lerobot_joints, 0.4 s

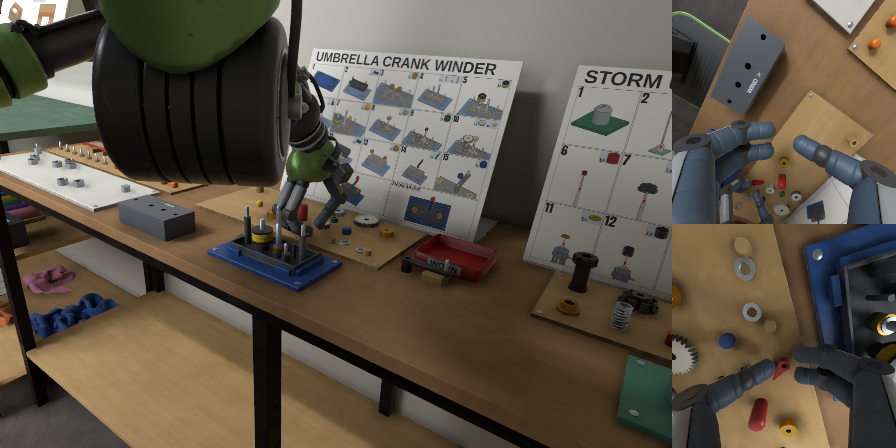R joints -34 6 87 -31 -66 -128, 499 0 17, 0 0 -100, -98 21 0, 17, tips 0 -17 129, 12 17 130, -12 17 130. L joints -9 -9 118 -23 -76 -145, 458 206 110, 0 0 -100, 89 46 0, 17, tips 0 18 129, 12 -17 131, -12 -17 131. Torso joints 640. Base. Camera -50 -405 302, 78 51 -37, 56 -83 5
{"right_j1.pos": -34.1, "right_j2.pos": 6.1, "right_j3.pos": 86.5, "right_j4.pos": -30.6, "right_j5.pos": -65.8, "right_j6.pos": -127.9, "right_grip.pos": 13, "right_thumb_x.pos": 0.0, "right_thumb_y.pos": -17.2, "right_thumb_z.pos": 129.5, "right_index_x.pos": 11.5, "right_index_y.pos": 16.7, "right_index_z.pos": 130.5, "right_middle_x.pos": -11.5, "right_middle_y.pos": 16.5, "right_middle_z.pos": 130.2, "left_j1.pos": -8.6, "left_j2.pos": -8.7, "left_j3.pos": 118.2, "left_j4.pos": -23.0, "left_j5.pos": -76.1, "left_j6.pos": -144.9, "left_grip.pos": 14, "left_thumb_x.pos": 0.0, "left_thumb_y.pos": 17.7, "left_thumb_z.pos": 129.5, "left_index_x.pos": 11.5, "left_index_y.pos": -16.7, "left_index_z.pos": 130.8, "left_middle_x.pos": -11.5, "left_middle_y.pos": -16.6, "left_middle_z.pos": 130.5, "t1.pos": 639.7, "forward.pos": 0.0, "left.pos": 0.0, "turn_left.pos": 0.0}

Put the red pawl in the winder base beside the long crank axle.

{"right_j1.pos": -34.1, "right_j2.pos": 6.1, "right_j3.pos": 85.4, "right_j4.pos": -30.8, "right_j5.pos": -64.8, "right_j6.pos": -127.2, "right_grip.pos": 12, "right_thumb_x.pos": 0.0, "right_thumb_y.pos": -15.0, "right_thumb_z.pos": 129.4, "right_index_x.pos": 11.5, "right_index_y.pos": 14.6, "right_index_z.pos": 130.4, "right_middle_x.pos": -11.5, "right_middle_y.pos": 14.5, "right_middle_z.pos": 130.2, "left_j1.pos": -8.6, "left_j2.pos": -8.7, "left_j3.pos": 118.2, "left_j4.pos": -23.0, "left_j5.pos": -76.1, "left_j6.pos": -144.9, "left_grip.pos": 13, "left_thumb_x.pos": 0.0, "left_thumb_y.pos": 17.2, "left_thumb_z.pos": 129.7, "left_index_x.pos": 11.5, "left_index_y.pos": -16.6, "left_index_z.pos": 130.8, "left_middle_x.pos": -11.5, "left_middle_y.pos": -17.0, "left_middle_z.pos": 130.9, "t1.pos": 639.8, "forward.pos": -0.1, "left.pos": 0.0, "turn_left.pos": 0.0}
